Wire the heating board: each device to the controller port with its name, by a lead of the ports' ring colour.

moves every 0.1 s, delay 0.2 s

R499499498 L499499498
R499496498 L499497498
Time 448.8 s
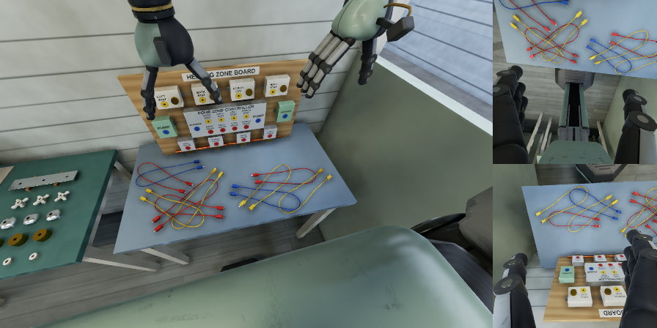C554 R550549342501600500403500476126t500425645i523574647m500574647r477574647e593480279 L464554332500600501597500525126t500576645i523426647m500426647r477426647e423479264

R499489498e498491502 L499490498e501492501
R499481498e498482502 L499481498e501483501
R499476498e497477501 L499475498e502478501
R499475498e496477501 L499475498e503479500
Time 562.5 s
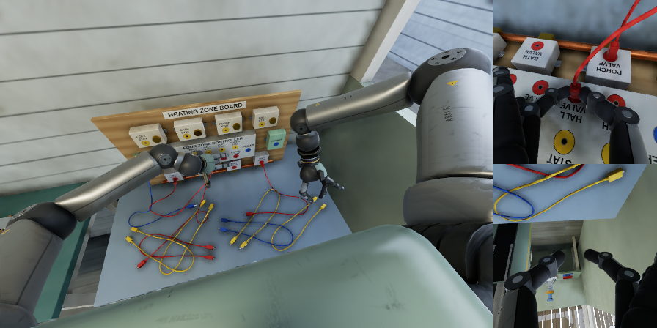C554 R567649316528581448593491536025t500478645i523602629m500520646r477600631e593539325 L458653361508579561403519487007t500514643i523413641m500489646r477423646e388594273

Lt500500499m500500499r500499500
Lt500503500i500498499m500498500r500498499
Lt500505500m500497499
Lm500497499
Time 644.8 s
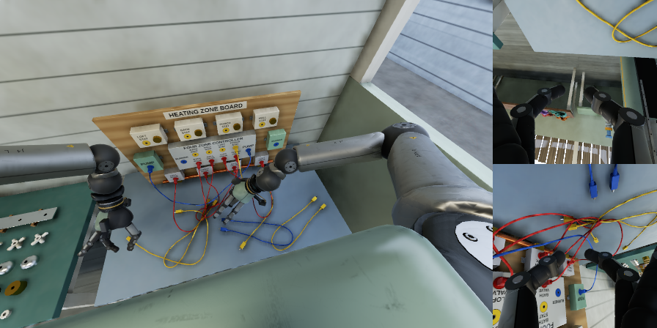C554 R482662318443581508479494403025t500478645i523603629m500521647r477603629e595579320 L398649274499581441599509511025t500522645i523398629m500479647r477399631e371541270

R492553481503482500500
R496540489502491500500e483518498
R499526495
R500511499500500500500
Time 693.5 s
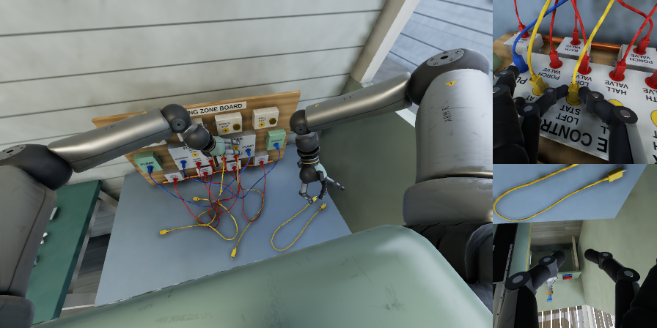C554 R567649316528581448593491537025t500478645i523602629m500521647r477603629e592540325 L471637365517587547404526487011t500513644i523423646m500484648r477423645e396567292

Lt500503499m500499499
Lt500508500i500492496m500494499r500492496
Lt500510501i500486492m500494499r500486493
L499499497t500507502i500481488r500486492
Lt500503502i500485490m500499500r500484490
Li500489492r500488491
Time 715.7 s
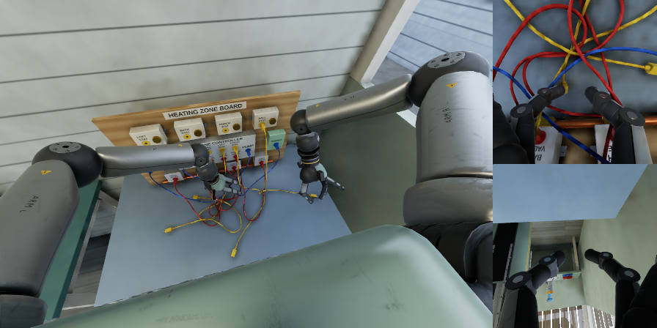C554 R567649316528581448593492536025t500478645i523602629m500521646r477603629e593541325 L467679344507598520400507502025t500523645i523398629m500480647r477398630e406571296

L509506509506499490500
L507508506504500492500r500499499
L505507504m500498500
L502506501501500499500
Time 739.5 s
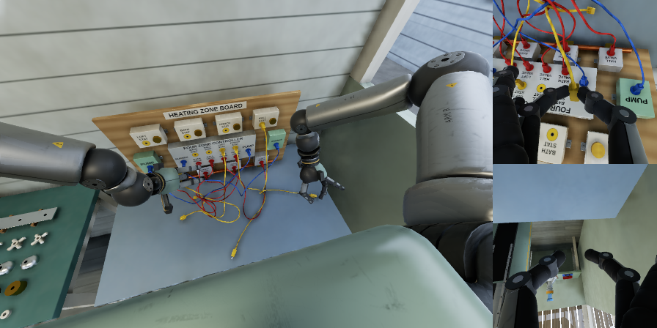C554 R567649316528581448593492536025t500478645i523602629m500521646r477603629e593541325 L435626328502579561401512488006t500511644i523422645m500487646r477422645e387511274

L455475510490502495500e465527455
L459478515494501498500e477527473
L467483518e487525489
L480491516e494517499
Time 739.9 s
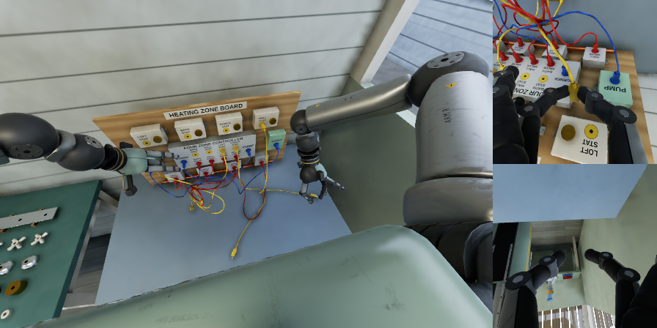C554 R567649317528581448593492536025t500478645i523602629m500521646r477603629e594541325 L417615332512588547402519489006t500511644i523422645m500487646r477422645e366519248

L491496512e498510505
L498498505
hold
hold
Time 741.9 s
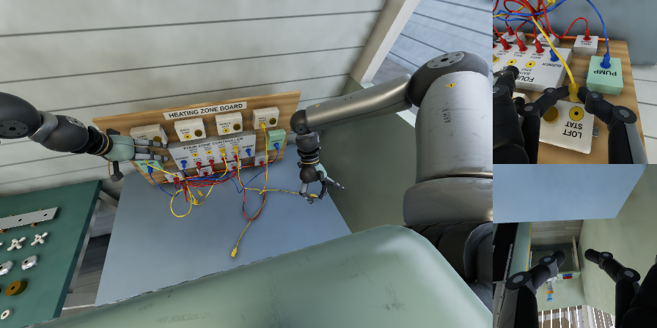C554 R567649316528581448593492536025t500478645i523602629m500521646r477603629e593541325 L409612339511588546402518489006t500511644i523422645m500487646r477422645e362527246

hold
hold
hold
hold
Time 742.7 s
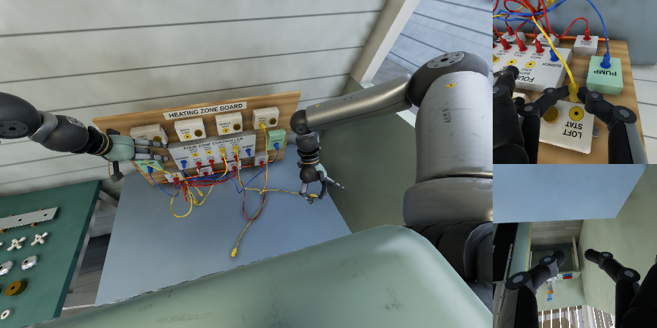C554 R567649316528581448593492536025t500478645i523602629m500521646r477603629e593541325 L409612339511588546402518489006t500511644i523422645m500487646r477422645e362527246

L496494511497500499500e503505512
L495495512497500499500
L496496511
L498496509
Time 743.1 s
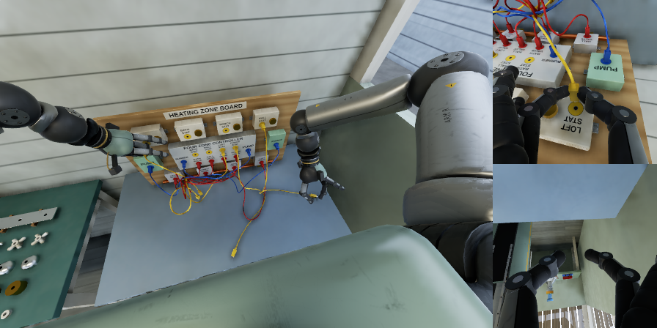C554 R567649316528581448593492537025t500478645i523602629m500521646r477603629e593541325 L407610344513590542403520488006t500511644i523422645m500487646r477422645e363528249

L499497505
L498498504
L498499504
L498499505
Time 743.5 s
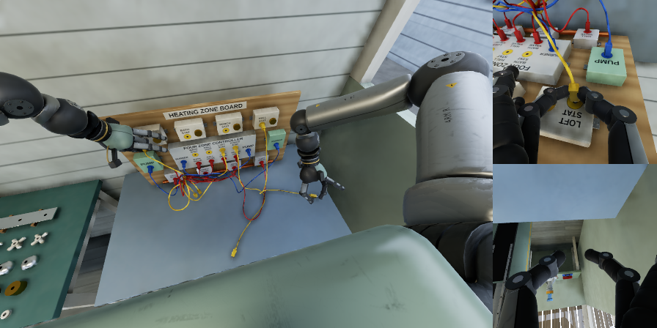C554 R567649316528581448593492537025t500478645i523602629m500521646r477603629e593541325 L406609347513590542403520488006t500511644i523422645m500487646r477422645e364528251

L498499507500500500500
L498499508
L497499509
L497500508
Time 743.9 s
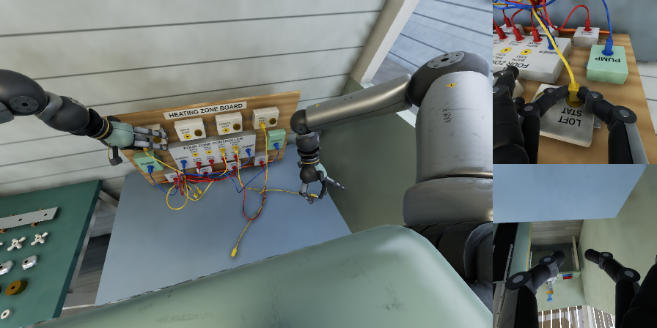C554 R567649317528581448593492536025t500478645i523602629m500521646r477603629e593541326 L406610350513590542403520488006t500511643i523422645m500487646r477422645e365528254

L498500508
hold
hold
hold
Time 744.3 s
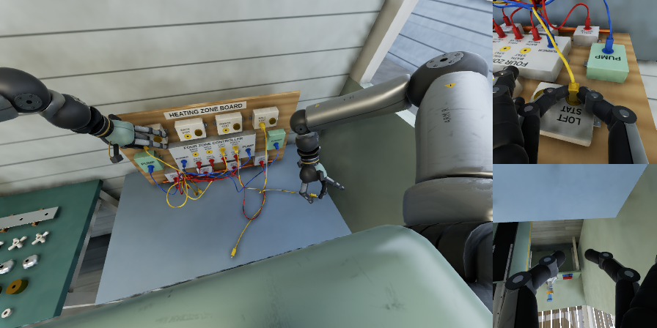C554 R567649317528581448593492536025t500478645i523602629m500521646r477603629e593541327 L405610351513590541403520488006t500511643i523422645m500487646r477422645e365528257

hold
hold
L498500507
L498500506
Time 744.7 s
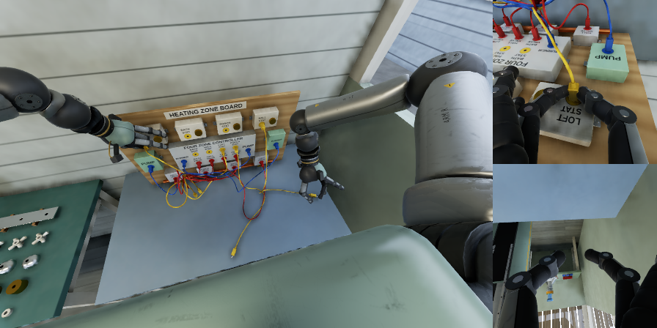C554 R567649317528581448593492536025t500478645i523602629m500521646r477603629e593541327 L405610351513590541403520488006t500511643i523422645m500487646r477422645e365528257

L499500503
L500499500
L500499497
L501499496
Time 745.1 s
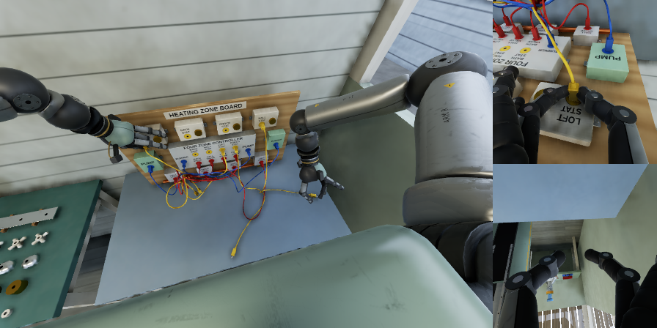C554 R567649317528581448593492536025t500478645i523602629m500521646r477603629e593541326 L405610351513590542403520488006t500511643i523422645m500487646r477422645e365528256

L501499496
hold
hold
hold
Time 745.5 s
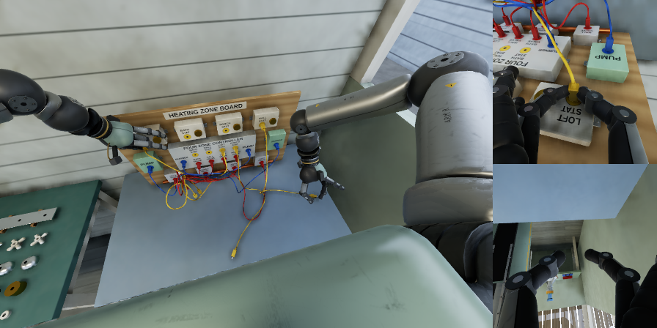C554 R567649316528581448593492537025t500478645i523602629m500521646r477603629e593541325 L406609349513590542403520488006t500511643i523422645m500487647r477422645e365528253

hold
hold
hold
L500499497t500469480m500548463
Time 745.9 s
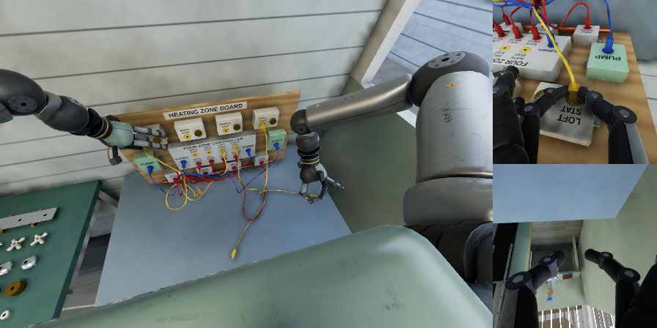C554 R567649316528581448593492537025t500478645i523602629m500521646r477603629e594541325 L406609349513590542403520488006t500511643i523422645m500487647r477422645e364528253

L500499498t500486494m500524489
Lt500501500m500501500
Lm500500499
Lt500500499m500500499
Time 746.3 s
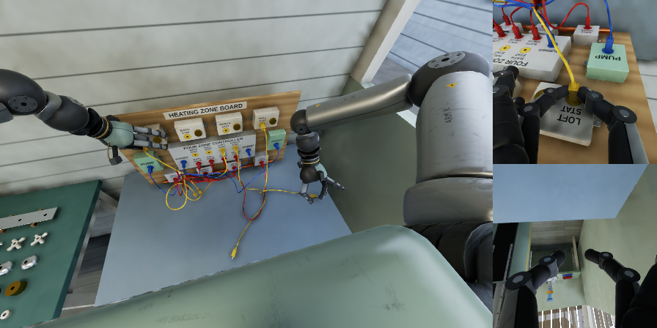C554 R567649316528581448593492537025t500478645i523602629m500521646r477603629e593541325 L406609349513590542403520488007t500512644i523422645m500486647r477422645e364528253

Lt500500499m500501499
Lt500502500m500500499
Lt500507500i500494497m500495499r500494497
Lt500509501i500486492m500494500r500487493
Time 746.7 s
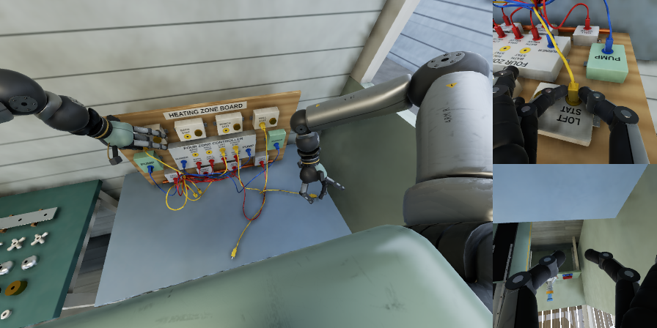C554 R567649316528581448593492536025t500478645i523602629m500521646r477603629e593541325 L406610349513590542403520488012t500514644i523422645m500484647r477422645e365528253

Lt500507501i500483490m500495500r500486492
Li500487491m500499500r500484490
Li500489491r500487491
Li500492494
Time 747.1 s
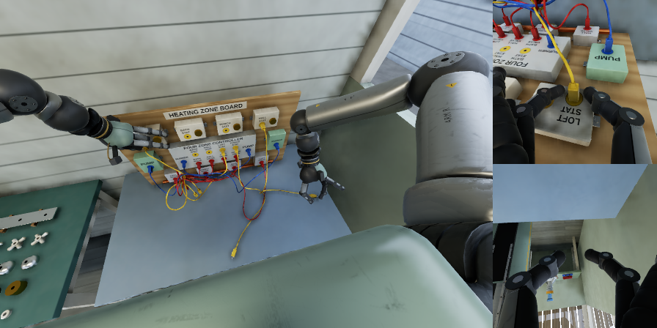C554 R567649316528581448593492536025t500478645i523602629m500521646r477603629e593541325 L406610349513590542403520488025t500521644i523406636m500479647r477407637e365528253

Lr500495496
Li500497498
hold
L502496494
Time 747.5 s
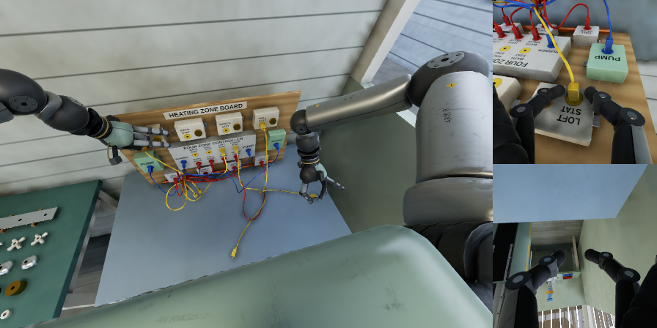C554 R567649316528581448593492536025t500478645i523602629m500521646r477603629e593541325 L406610349513590542403520488025t500522645i523398630m500479647r477398630e365528253

L503492488
L504487474e494495482
L504482459e490496470
L498487450499494497500e486506461
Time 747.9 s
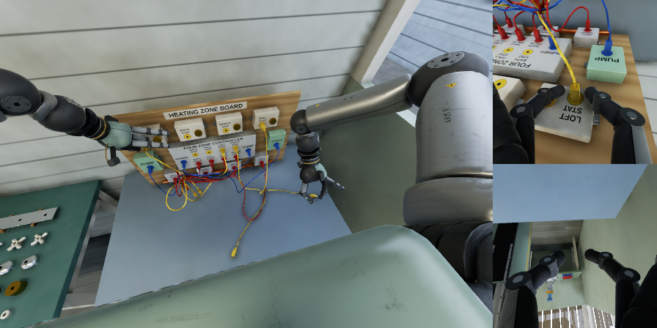C554 R567649316528581448593492537025t500478645i523602629m500521646r477603629e593541325 L407607344513590542403520488025t500522645i523397629m500479647r477397629e363527248

L489498446498486493500e484518453
L483510450496478489500e485526453
L481518457495472487500e489529458
L483523463495468485500e493529461
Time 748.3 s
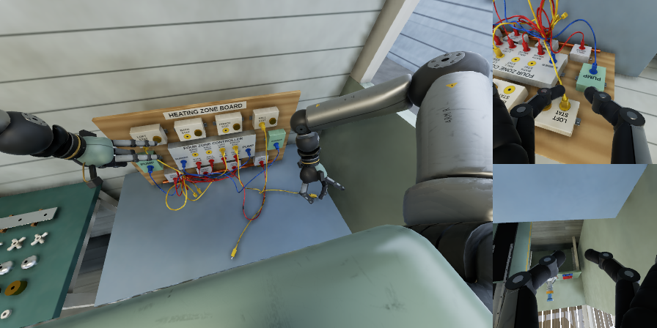C554 R567649317528581448593492536025t500478645i523602629m500521646r477603629e593541326 L403605323513589543409528469025t500522645i523397629m500479647r477397629e356534229

L486525466495466484500
L491526469494465484500
L494527472494464484500
L496527476495464484500
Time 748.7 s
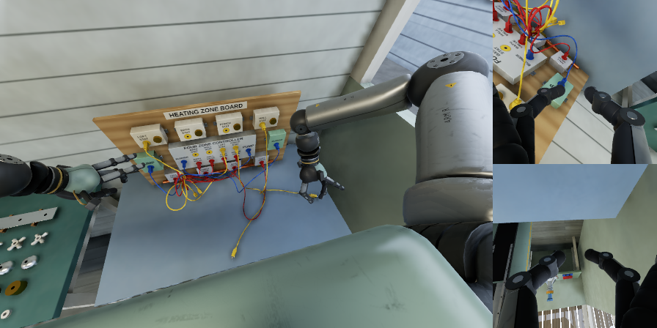C554 R567649317528581448593492536025t500478645i523602629m500521646r477603629e593541325 L397615310513589543438541433025t500522645i523397629m500479647r477397629e354544215

L498527479495465484500
L501529480495463483500
L504530482496463483500
L506530485498464484500
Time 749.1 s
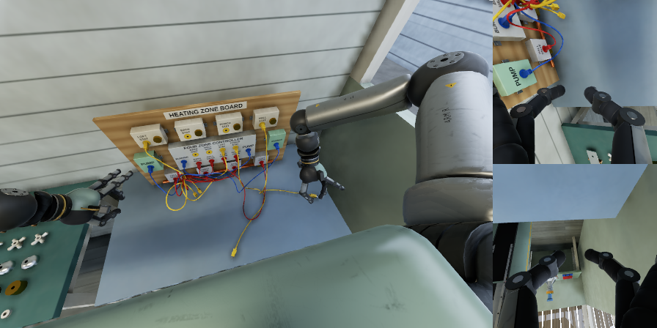C554 R567649317528581448593492536025t500478645i523602629m500521646r477603629e593541326 L395629299513590543501543410025t500522645i523397629m500479647r477397629e356555201

L508531486500463486500e502502490
L511532488502463486500e501498494
L514532490504464485500
L515531492506466485500
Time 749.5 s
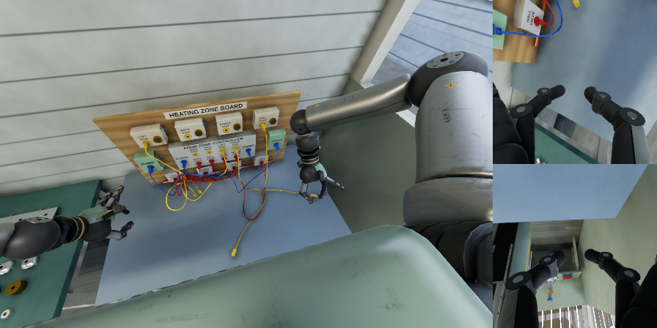C554 R567649317528581448593492536025t500478645i523602629m500521646r477603629e593541326 L398642294509588547552536422025t500522645i523397629m500479647r477397629e357557197

L516530494507468487500
L516528496508472488500
L517526498508475489500e495511539
L517523500509477490500e497524543
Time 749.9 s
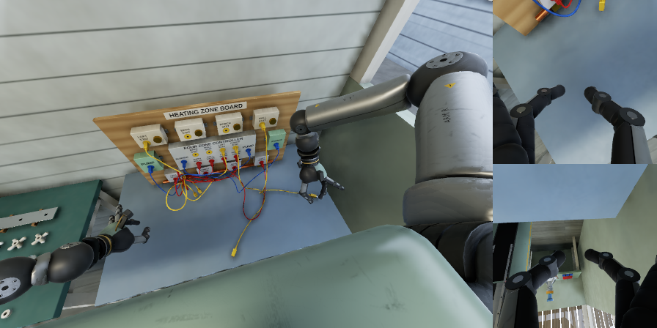C554 R567649317528581448593492536025t500478645i523602629m500521646r477603629e593541326 L405657291500581558591524466025t500522645i523397629m500479647r477397629e356558202

L519522502509479490500e502537545
L521521502510481491500e509550546
L523520504511482492500e517562540
L523519505511484493500e526567529
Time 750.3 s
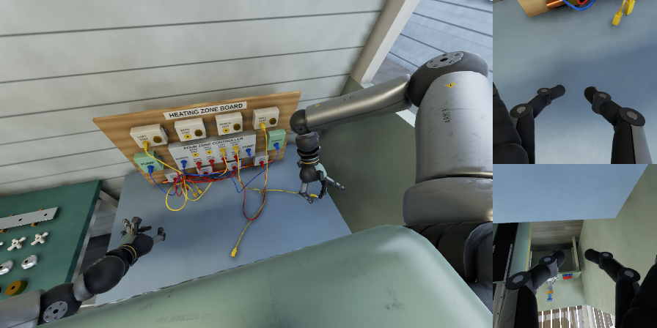C554 R567649317528581448593492537025t500478645i523602629m500521646r477603629e593541326 L411666292493575565599514495025t500522645i523397629m500479647r477397629e355566216

L525515507511488497500e531567520
L525511510510493502500e535562512
L527509511509495504500e538558499
L528508512509496504500e542555480
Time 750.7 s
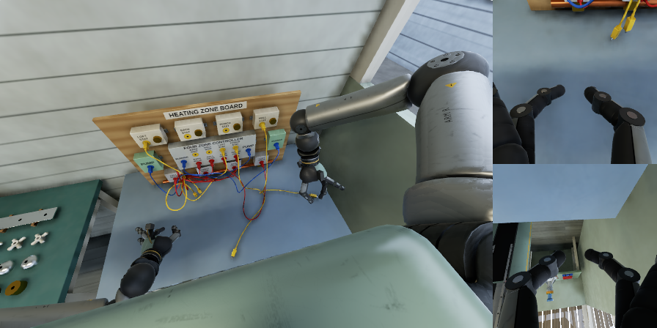C554 R567649317528581448593492537025t500478645i523602629m500521646r477603629e593541325 L422674295483565574598505517025t500522645i523397629m500479647r477397629e368598229

L532505517510496505500e550555468
L536503522511496506500e562555468
L538501529511495507500e568549478
L536500541511496507500e570540489
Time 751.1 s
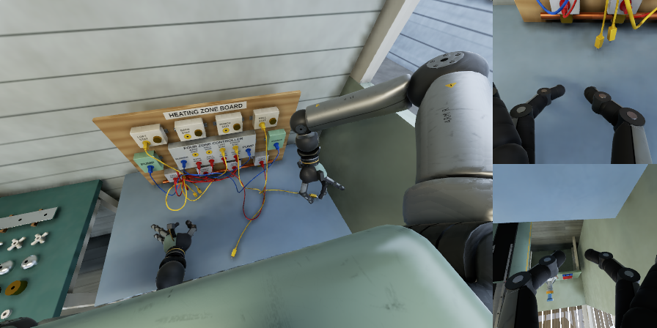C554 R567649317528581448593492536025t500478645i523602629m500521646r477603629e593541326 L435676303474553581597509525025t500522645i523397629m500479647r477397629e389622219

L528499551509497506500e563528498
L514503553505498503500e547518504
L501505549e529510508
L496504535e513504510
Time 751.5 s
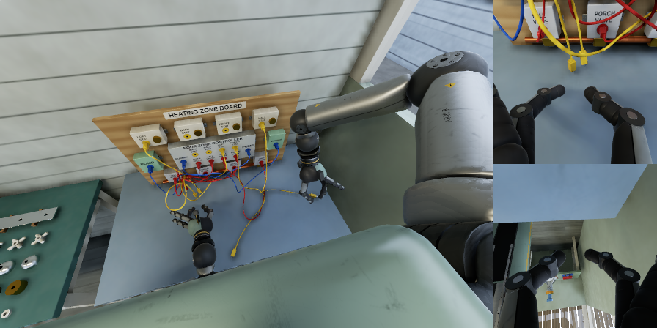C554 R567649317528581448593492536025t500478645i523602629m500521646r477603629e592541326 L446677323465541584594514532025t500522645i523397629m500479647r477397629e415635216

L496501520
L498499509
L500498503501501500500
hold
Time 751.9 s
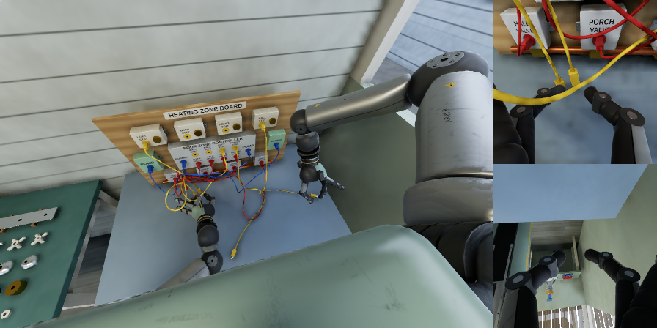C554 R567649317528581448593492537025t500478645i523602629m500521646r477603629e593541325 L445679333465541585594513532025t500522645i523397629m500479647r477397629e419636219

hold
L498500504500498496500
L496500509499496492500
L494500511499496490500
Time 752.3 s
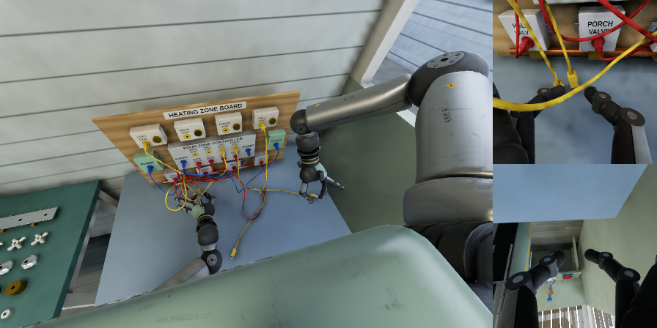C554 R567649317528581448593492536025t500478645i523602629m500521646r477603629e593541326 L445679334466541585594512532025t500522645i523397629m500479647r477397629e419636220

L493500510499496490500
L493501508499497493500
L494501506500498496500
L495500504
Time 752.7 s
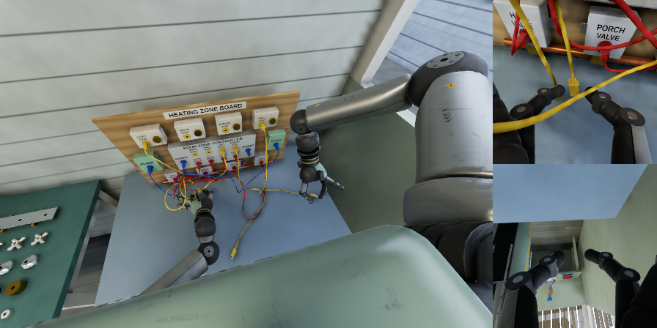C554 R567649317528581448593492537025t500478645i523602629m500521646r477603629e593541325 L442679339467547582593500538025t500522645i523397629m500479647r477397629e419636222

L497499501500500500500
hold
hold
Lt500499500m500502500
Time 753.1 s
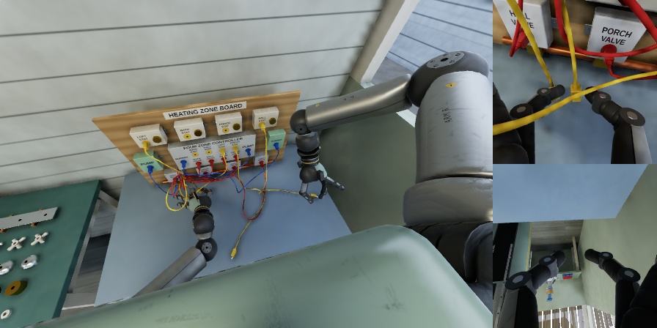C554 R567649317528581448593492537025t500478645i523602629m500521646r477603629e593541325 L441680340467547582592499538025t500522645i523397629m500479647r477397629e419636222

Lt500496500m500505500
Lm500505500
Lt500496500m500505500
Lt500496500m500505500
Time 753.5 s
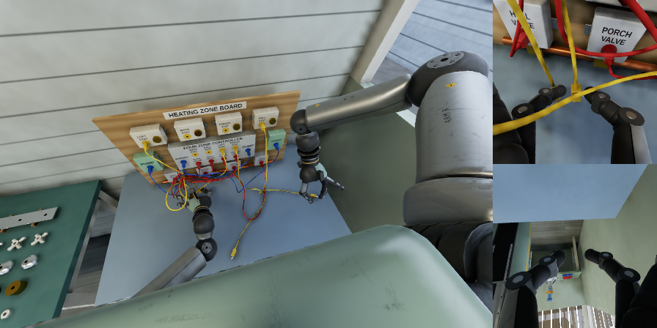C554 R567649317528581448593492536025t500478645i523602629m500521646r477603629e593541325 L441680340467547582592499538020t500520645i523397629m500482647r477397629e419636222

Lt500496500m500505500
Lt500496500m500505500
Lt500499500m500502499
Lt500485494i500502501m500525488r500502501
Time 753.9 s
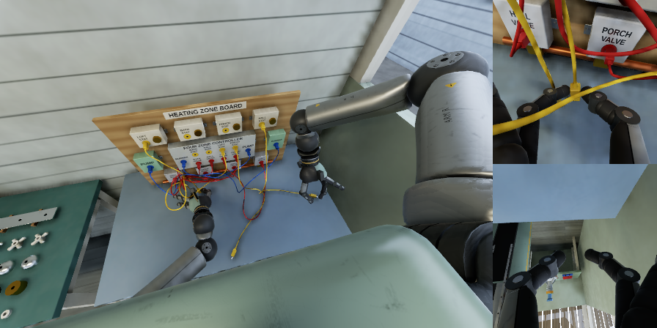C554 R567649317528581448593492536025t500478645i523602629m500521646r477603629e593541325 L441680340467547582592499538011t500516645i523397629m500487647r477397629e419636222

Lt500471483i500504504m500543469r500505504
Lt500462474i500506505m500551454r500506505
Li500506505r500506505
Lt500464476i500506505r500506505
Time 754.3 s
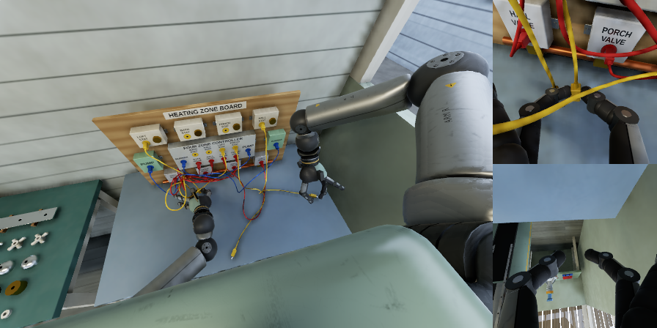C554 R567649317528581448593492536025t500478645i523602629m500521646r477603629e593541325 L441680340467547582592499538007t500514644i523400632m500489646r477401632e419636222

Li500506505r500507505
Li500507505r500507505
Li500505503r500507504
Li500503502r500506504
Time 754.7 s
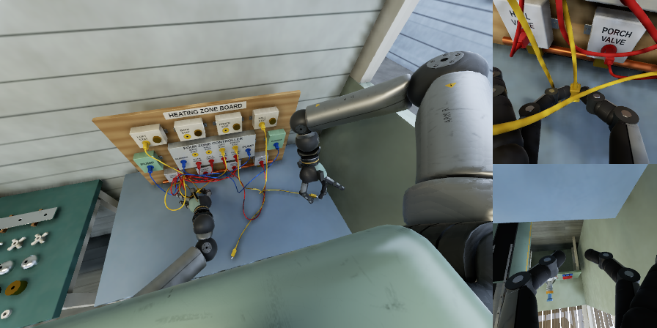C554 R567649317528581448593492536025t500478645i523602629m500521646r477603629e593541325 L441680340467547582592499538006t500513643i523408638m500489646r477409639e419636222

Li500503502r500505503
Li500504502r500504502
Li500502501r500502501
Li500502501r500502501
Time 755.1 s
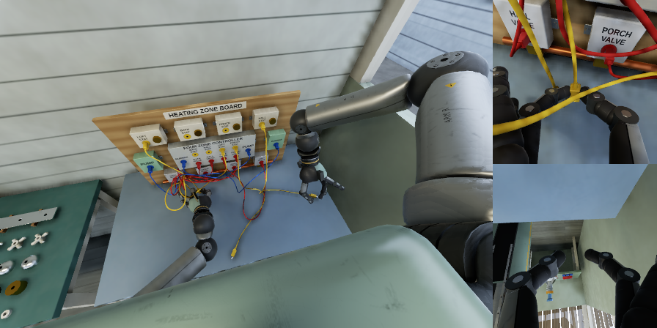C554 R567649317528581448593492536025t500478645i523602629m500521646r477603629e593541325 L441680340467547582592499538006t500513643i523412641m500489646r477415642e419636222

Li500503501r500502501
hold
L500499498i500503502
L502500495i500504502r500501500
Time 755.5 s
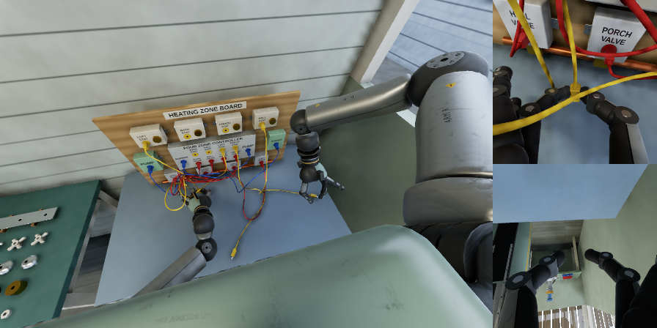C554 R567649317528581448593492536025t500478645i523602629m500521646r477603629e593541325 L441680340467547582592499538006t500513643i523417643m500489646r477418644e419636222

L504500489
L507500481i500501500r500502501e500500492
L510500474i500501500r500503501e501500488
L513499471500500499500e503501485
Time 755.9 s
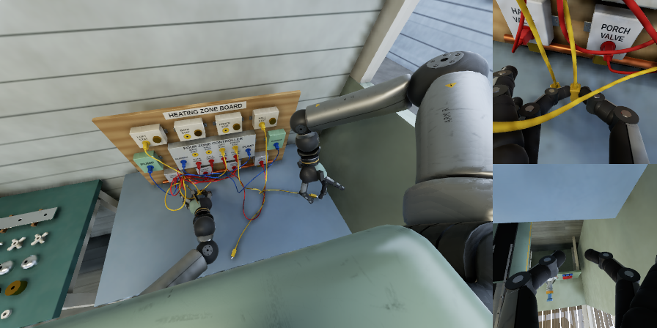C554 R567649317528581448593492536025t500478645i523602629m500521646r477603629e593541325 L443680335467547582592499538006t500513643i523421645m500489646r477420644e419636220

L515497470501500498500e504501483
L516495471501500495500
L517494473500501492500
L517492476497505492500
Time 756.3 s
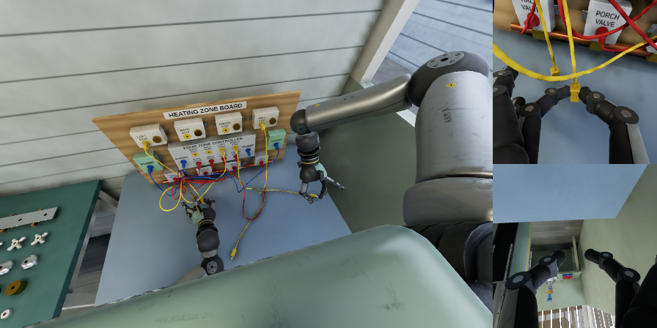C554 R567649317528581448593492536025t500478645i523602629m500521646r477603629e593541325 L449679325468547582592496538006t500513643i523421645m500489646r477423645e420636214

L515491481495508493500
L510492488495508497500
L506495492496507500500
hold
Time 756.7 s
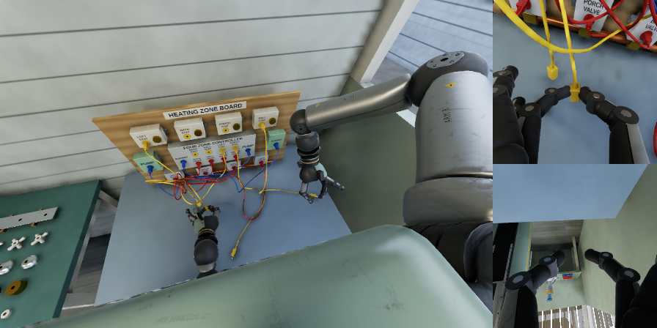C554 R567649317528581448593492536025t500478645i523602629m500521646r477603629e593541326 L456676316481555581595488530006t500513643i523421645m500489646r477423645e415634206

hold
L500499499
hold
hold
